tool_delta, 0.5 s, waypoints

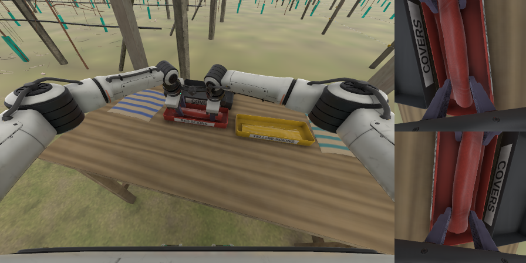R 81 438 500, 8 92 38, 20 -39 90, 42. L -78 439 536, 9 92 39, -20 40 -90, 42. Base. Head 0 49. Camera 472, 0 75 66, 100 0 0

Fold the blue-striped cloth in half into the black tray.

R501508435510500500503 L501492435489500500503 B500500500 E500500
